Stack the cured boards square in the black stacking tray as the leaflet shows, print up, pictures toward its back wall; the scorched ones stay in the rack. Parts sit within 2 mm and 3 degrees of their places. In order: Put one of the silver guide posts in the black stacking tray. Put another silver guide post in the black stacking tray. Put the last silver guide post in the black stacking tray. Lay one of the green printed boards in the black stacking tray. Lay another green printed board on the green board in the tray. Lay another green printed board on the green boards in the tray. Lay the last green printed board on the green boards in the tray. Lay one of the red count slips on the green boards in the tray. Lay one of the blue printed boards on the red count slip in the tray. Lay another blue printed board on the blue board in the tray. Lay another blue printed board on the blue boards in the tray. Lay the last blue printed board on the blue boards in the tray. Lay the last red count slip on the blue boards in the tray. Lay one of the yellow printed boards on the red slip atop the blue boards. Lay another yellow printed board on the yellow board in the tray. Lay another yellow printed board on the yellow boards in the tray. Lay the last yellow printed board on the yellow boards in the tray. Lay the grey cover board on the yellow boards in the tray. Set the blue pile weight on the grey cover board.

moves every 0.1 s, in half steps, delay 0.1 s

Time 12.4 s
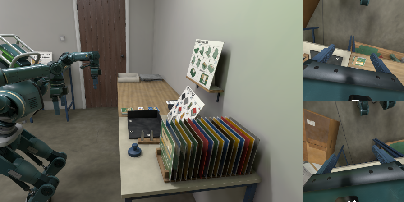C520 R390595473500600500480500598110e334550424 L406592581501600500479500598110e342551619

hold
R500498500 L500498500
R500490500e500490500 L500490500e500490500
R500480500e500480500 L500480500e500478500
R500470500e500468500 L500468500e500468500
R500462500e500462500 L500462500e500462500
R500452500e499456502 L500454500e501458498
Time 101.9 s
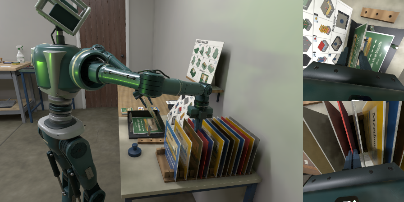C520 R565610456498600499599502517002e507540412 L505613544551585491414550486037e415532574

L452546491e484520523
L456548494500500500515e487522518
R502500501 L463550494e493520510
L469550496499500502504e491534513
L472552495
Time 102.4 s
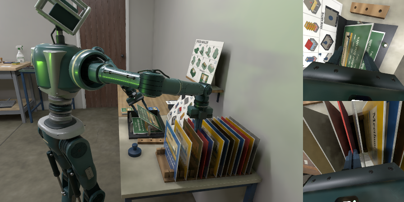C520 R565610456498600499599502517002e507540412 L494625543551585492415550487062e412536578

L473554493500500500500
L476554496
L481552496
L484550499
L488544496
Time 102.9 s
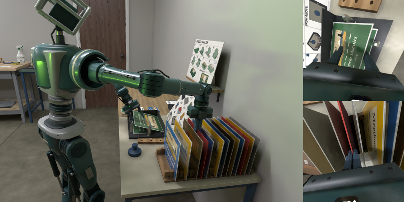C520 R565610456498600499598502517002e507540412 L488639542551585491414550486062e410546580

L492536497e489540502
L494526498e489540502
L490514500
L486504500
L482500497
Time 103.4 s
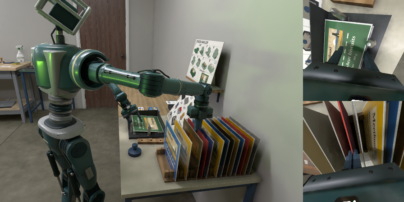C520 R565610456498600500598502517002e507540412 L485646541551585492414550486062e408555580

L482500495
L488500496
hold
hold
R502484501500500500500 L502484501
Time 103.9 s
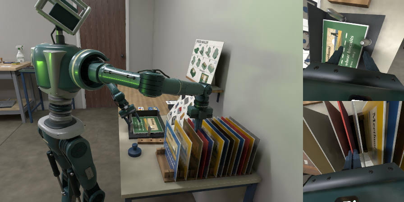C520 R565610456498600500598502517002e507540412 L483646541551585492414550486062e405556582

R502464501 L504462501
R501436506504500501500 L509426504
R500414514512502504500 L508398506498502499471e500422514
R497396539528502505500 L496382512493504495500e478408531
R493390563545502509500 L477384516487508494500
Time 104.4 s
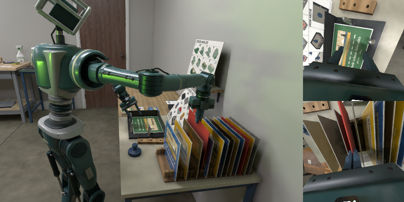C520 R565595458496600506599503517002e506539412 L484629541552585490415551487056e405546585

R487398589558502511500 L458386522482514490500
R485408606567502512500 L449386525481518489500
R483416620572502511500 L445384527481518485500
R482420624576502514500 L445384527482518480500
R476424622573502517500 L443386529487520476500
